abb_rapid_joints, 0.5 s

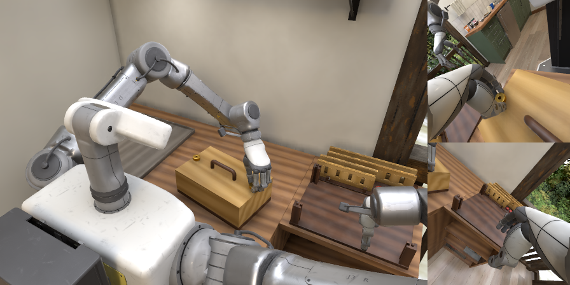R joints 42 122 -56 123 -82 32 -162, 447 -443 176, 0 0 -100, 100 9 0, 70, tips 12 8 134, 25 94 136, 6 94 135, -11 94 131. L joints 117 25 -132 87 8 49 66, 529 -96 126, -1 0 -100, 62 79 0, 19, tips 16 -32 133, 25 -68 135, 6 -67 135, -11 -62 131. Torso joints 643. Base. Camera -244 -403 866, 71 42 -57, 50 -87 -2
T_ROB_R: MoveAbsJ [42.2,121.7,-56.1,122.5,-82.2,31.6,-162.1], vmax, fine, tool0;
T_ROB_R: g_MoveTo 69.7;
T_ROB_R: Set_thumb [11.6,7.9,133.9];
T_ROB_R: Set_index [24.7,94.1,135.7];
T_ROB_R: Set_middle [6.4,93.5,135.3];
T_ROB_R: Set_ring [-11.3,94.2,131.3];
T_ROB_L: MoveAbsJ [116.6,25.3,-131.7,86.7,8.1,48.7,65.7], vmax, fine, tool0;
T_ROB_L: g_MoveTo 19.2;
T_ROB_L: Set_thumb [15.6,-32.1,133.3];
T_ROB_L: Set_index [24.8,-67.9,135.1];
T_ROB_L: Set_middle [5.8,-67.1,135.4];
T_ROB_L: Set_ring [-11.1,-62.0,131.4];
Set_torso [642.8];
Set_base [0.0,0.0,0.0];

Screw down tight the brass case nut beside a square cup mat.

T_ROB_R: MoveAbsJ [42.1,121.6,-56.3,122.4,-82.0,31.5,-162.4], vmax, fine, tool0;
T_ROB_R: g_MoveTo 69.8;
T_ROB_R: Set_thumb [11.4,7.4,133.8];
T_ROB_R: Set_middle [6.5,93.4,135.3];
T_ROB_R: Set_ring [-11.3,94.4,131.3];
T_ROB_L: MoveAbsJ [119.4,32.2,-130.7,106.1,18.1,13.9,85.4], vmax, fine, tool0;
T_ROB_L: g_MoveTo 24.5;
T_ROB_L: Set_thumb [15.2,-28.6,133.1];
T_ROB_L: Set_index [24.7,-71.7,135.2];
T_ROB_L: Set_middle [5.5,-70.8,135.6];
T_ROB_L: Set_ring [-11.1,-65.6,131.4];
Set_base [0.0,0.2,0.0];
